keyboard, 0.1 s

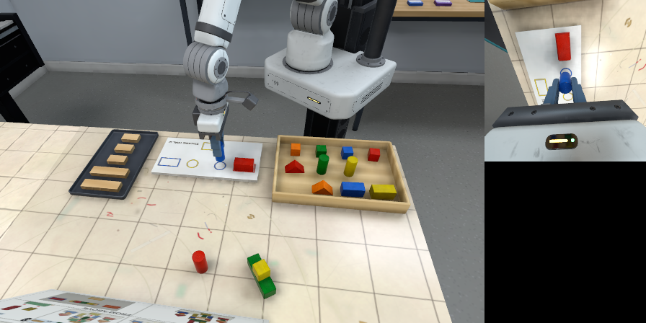R -81 490 541, 1 100 1, -15 1 -99, 23. Base. Camera 566, -3 71 71, 100 4 0

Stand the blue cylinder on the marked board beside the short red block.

> f1 x23
